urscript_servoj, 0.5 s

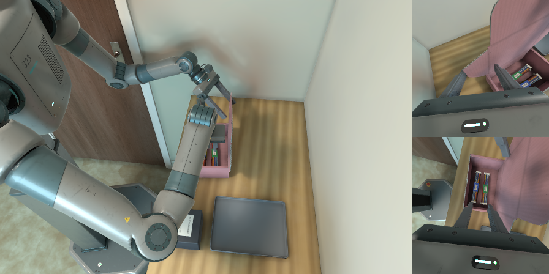R joints 49 27 -66 107 60 -85 -13, 539 -36 965, 4 29 -95, 99 -15 -1, 44. L joints 12 19 -13 106 34 -68 -14, 651 180 933, 58 -39 -71, -55 -84 1, 84. Torso joints 897. Base. Camera 513 -639 1794, 3 62 -78, 99 -11 -5
servoj([0.8511, 0.4794, -1.1433, 1.8700, 1.0469, -1.4840, -0.2311]) # right
rq_move(167) # right
servoj([0.2090, 0.3371, -0.2340, 1.8464, 0.5984, -1.1927, -0.2474]) # left
rq_move(88) # left
set_torso([0.897])
set_base([0.000, 0.000, 0.0000])

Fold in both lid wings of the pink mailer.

servoj([0.9215, 0.5915, -1.0424, 1.7231, 1.2380, -1.4598, -0.4739]) # right
servoj([0.2167, 0.3248, -0.2340, 1.8349, 0.5915, -1.1931, -0.2551]) # left
set_base([0.000, 0.000, 0.0002])
